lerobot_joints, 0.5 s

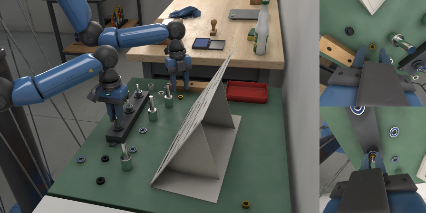R joints -37 -1 104 0 -103 -46, 355 -6 74, 0 0 -100, 99 -12 0, 17. L joints 10 13 84 8 -94 -72, 524 263 57, 7 -13 -99, -89 -46 0, 40. Torso joints 762. Base. Camera 744 -810 669, -23 81 -54, 97 24 -7
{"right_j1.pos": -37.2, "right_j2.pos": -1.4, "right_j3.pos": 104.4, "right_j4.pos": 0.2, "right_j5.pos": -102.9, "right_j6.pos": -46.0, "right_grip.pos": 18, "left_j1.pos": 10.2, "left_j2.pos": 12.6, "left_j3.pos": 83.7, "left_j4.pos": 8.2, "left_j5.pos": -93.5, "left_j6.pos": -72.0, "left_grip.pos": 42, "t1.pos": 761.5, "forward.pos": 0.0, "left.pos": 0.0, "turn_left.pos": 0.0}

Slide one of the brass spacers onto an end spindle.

{"right_j1.pos": -37.2, "right_j2.pos": -1.4, "right_j3.pos": 103.0, "right_j4.pos": 0.2, "right_j5.pos": -101.5, "right_j6.pos": -46.0, "right_grip.pos": 28, "left_j1.pos": 10.2, "left_j2.pos": 12.6, "left_j3.pos": 83.7, "left_j4.pos": 8.2, "left_j5.pos": -93.5, "left_j6.pos": -72.0, "left_grip.pos": 42, "t1.pos": 761.5, "forward.pos": -0.1, "left.pos": 0.0, "turn_left.pos": 0.0}
